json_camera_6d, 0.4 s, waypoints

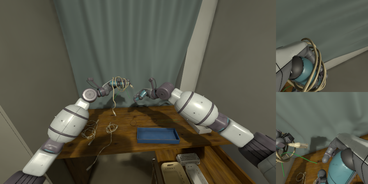R -31 52 685, -85 48 21, 9 -26 96, 10, tips 24 36 133, 26 80 135, 9 54 92. L -73 -71 639, 99 -13 -6, -1 39 -92, 0, tips 14 -49 154, 30 -59 154, 5 -63 155. Base. Head 0 23. Camera 769, 0 -92 -39
{"right": {"position": [-0.031, 0.052, 0.685], "rotation": [-0.522, -0.834, -0.179, 0.092, -0.264, 0.960], "gripper": 0.010, "thumb": [0.024, 0.036, 0.133], "index": [0.026, 0.080, 0.135], "middle": [0.009, 0.054, 0.092]}, "left": {"position": [-0.073, -0.071, 0.639], "rotation": [-0.145, -0.912, -0.383, -0.008, 0.388, -0.922], "gripper": 0.000, "thumb": [0.014, -0.049, 0.154], "index": [0.030, -0.059, 0.154], "middle": [0.005, -0.063, 0.155]}, "base": [0.000, 0.000, 0.000], "head": [-0.001, 0.398]}

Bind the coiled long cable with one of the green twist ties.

{"right": {"position": [-0.001, 0.051, 0.679], "rotation": [-0.090, -0.937, -0.339, 0.016, -0.342, 0.940], "gripper": 0.010, "thumb": [0.024, 0.036, 0.133], "index": [0.026, 0.080, 0.135], "middle": [0.009, 0.054, 0.093]}, "left": {"position": [-0.072, -0.071, 0.639], "rotation": [-0.149, -0.912, -0.383, -0.008, 0.388, -0.922], "gripper": 0.000, "thumb": [0.023, -0.068, 0.149], "index": [0.029, -0.051, 0.150], "middle": [0.006, -0.057, 0.152]}, "base": [0.000, 0.000, 0.000], "head": [-0.001, 0.399]}
